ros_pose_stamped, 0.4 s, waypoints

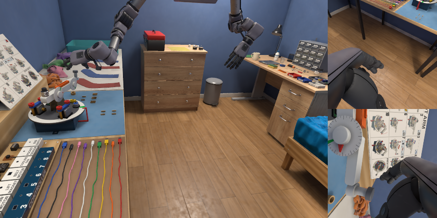R 160 -713 223, -76 -23 -61, 22 -97 10, 92, tips 15 -7 125, 25 98 127, 5 102 125, -11 40 66, -27 38 59. L 180 211 268, -53 -26 -81, -77 55 32, 96, tips 15 12 123, 26 -105 124, 5 -106 125, -16 -106 122, -40 -102 103. Base. Camera 1362 -468 568, -86 20 -46, 20 98 5
right_pose: {position: {x: 0.1597, y: -0.7134, z: 0.2225}, orientation: {x: 0.894, y: 0.078, z: -0.432, w: 0.093}}
right_gripper: {position: 0.0918}
right_thumb: {thumb_x: 0.0146, thumb_y: -0.0069, thumb_z: 0.1246}
right_index: {index_x: 0.0252, index_y: 0.0980, index_z: 0.1267}
right_middle: {middle_x: 0.0050, middle_y: 0.1018, middle_z: 0.1253}
right_ring: {ring_x: -0.0113, ring_y: 0.0400, ring_z: 0.0660}
right_little: {little_x: -0.0270, little_y: 0.0376, little_z: 0.0592}
left_pose: {position: {x: 0.1798, y: 0.2108, z: 0.2685}, orientation: {x: 0.473, y: -0.825, z: -0.018, w: 0.310}}
left_gripper: {position: 0.0960}
left_thumb: {thumb_x: 0.0150, thumb_y: 0.0120, thumb_z: 0.1231}
left_index: {index_x: 0.0259, index_y: -0.1054, index_z: 0.1244}
left_middle: {middle_x: 0.0050, middle_y: -0.1062, middle_z: 0.1253}
left_ring: {ring_x: -0.0161, ring_y: -0.1063, ring_z: 0.1217}
left_little: {little_x: -0.0397, little_y: -0.1020, little_z: 0.1032}
base: {forward: 0.0000, left: 0.0000, turn_left: 0.000}

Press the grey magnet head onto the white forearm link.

right_pose: {position: {x: 0.1708, y: -0.6925, z: 0.2191}, orientation: {x: 0.765, y: 0.311, z: -0.555, w: 0.101}}
right_gripper: {position: 0.0889}
right_thumb: {thumb_x: 0.0148, thumb_y: -0.0014, thumb_z: 0.1249}
right_index: {index_x: 0.0252, index_y: 0.1011, index_z: 0.1257}
right_middle: {middle_x: 0.0050, middle_y: 0.0996, middle_z: 0.1252}
right_ring: {ring_x: -0.0113, ring_y: 0.0400, ring_z: 0.0647}
right_little: {little_x: -0.0274, little_y: 0.0376, little_z: 0.0588}
left_pose: {position: {x: 0.1799, y: 0.2107, z: 0.2685}, orientation: {x: 0.473, y: -0.825, z: -0.018, w: 0.310}}
base: {forward: 0.0000, left: -0.0002, turn_left: 0.000}
